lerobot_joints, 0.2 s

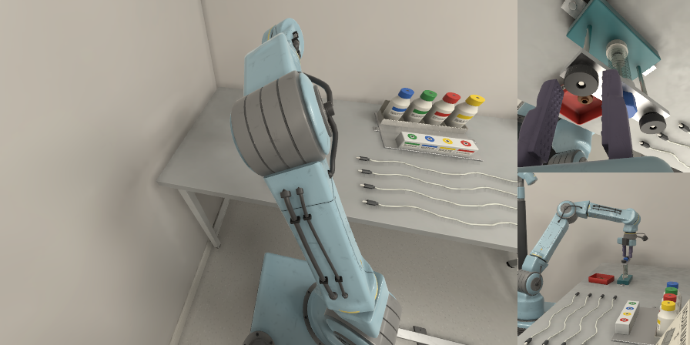R joints -66 35 -62 83 1 96 99, 515 247 131, 0 0 -100, 81 -58 0, 34. Torso joints 369. Camera 13 200 489, 60 12 -79, 20 -98 0
{"j1.pos": -65.8, "j2.pos": 34.6, "j3.pos": -62.0, "j4.pos": 83.2, "j5.pos": 1.4, "j6.pos": 96.5, "j7.pos": 99.4, "grip.pos": 47, "t1.pos": 369.4}

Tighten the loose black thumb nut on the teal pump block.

{"j1.pos": -65.9, "j2.pos": 34.8, "j3.pos": -62.0, "j4.pos": 84.0, "j5.pos": 2.2, "j6.pos": 95.4, "j7.pos": 99.6, "grip.pos": 47, "t1.pos": 369.4}
